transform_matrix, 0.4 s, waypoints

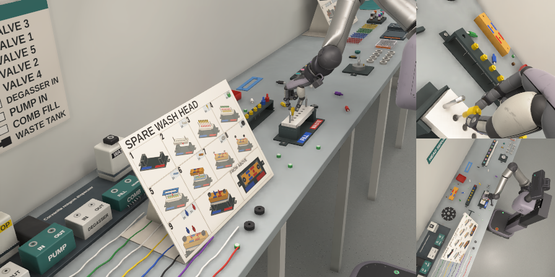R 422 65 100, 3 0 -100, 100 1 3, 2, tips 13 29 105, 13 50 105, 6 37 54, -9 35 49. Base. Camera -110 1369 711, 49 -74 -45, -85 -53 -5
matrix: -0.013 0.999 0.031 0.422 1.000 0.013 -0.002 0.065 -0.002 0.031 -1.000 0.100; gripper: 0.002; thumb: 0.013 0.029 0.105; index: 0.013 0.050 0.105; middle: 0.006 0.037 0.054; ring: -0.009 0.035 0.049
base: 0.000 0.000 0.000

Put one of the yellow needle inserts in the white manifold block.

matrix: -0.012 1.000 0.029 0.423 1.000 0.012 -0.002 0.065 -0.002 0.029 -1.000 0.079; gripper: 0.000; thumb: 0.013 0.035 0.103; index: 0.014 0.045 0.103; ring: -0.009 0.036 0.048
